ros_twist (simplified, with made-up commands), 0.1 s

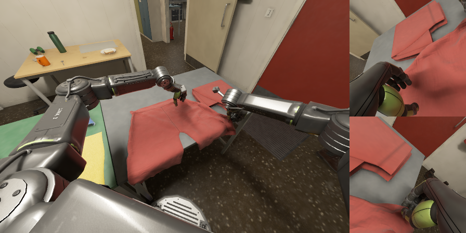R 609 -137 834, 1 1 -100, 75 -66 0, 0, tips 16 44 122, 21 57 125, 4 55 124, -13 53 122, -28 54 109. L 597 159 884, 0 -1 -100, -92 39 0, 38, tips 15 -20 125, 21 -73 125, 4 -74 125, -13 -74 122, -27 -76 110. Base. Head 18 48. Camera 99 25 1329, 64 21 -74, 31 -95 0

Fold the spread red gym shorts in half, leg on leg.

right_twist: {linear: {x: 0.000, y: 0.000, z: 0.000}, angular: {x: 0.00, y: 0.00, z: 0.00}}
right_gripper: {position: 0.000}
right_thumb: {thumb_x: 0.000, thumb_y: 0.000, thumb_z: 0.000}
right_index: {index_x: 0.000, index_y: 0.000, index_z: 0.000}
right_middle: {middle_x: 0.000, middle_y: 0.000, middle_z: 0.000}
right_ring: {ring_x: 0.000, ring_y: 0.000, ring_z: 0.000}
right_little: {little_x: 0.000, little_y: 0.000, little_z: 0.000}
left_twist: {linear: {x: 0.166, y: 0.103, z: 0.024}, angular: {x: 0.01, y: -0.01, z: -0.43}}
left_gripper: {position: 0.045}
left_thumb: {thumb_x: -0.001, thumb_y: 0.022, thumb_z: 0.004}
left_index: {index_x: 0.000, index_y: -0.029, index_z: -0.004}
left_middle: {middle_x: 0.000, middle_y: -0.027, middle_z: -0.001}
left_ring: {ring_x: -0.005, ring_y: -0.021, ring_z: 0.000}
left_little: {little_x: 0.000, little_y: -0.021, little_z: 0.005}
cmd_vel: {linear: {x: 0.000, y: 0.000}, angular: {z: 0.00}}
head: {pan: 0.00, tilt: 0.00}
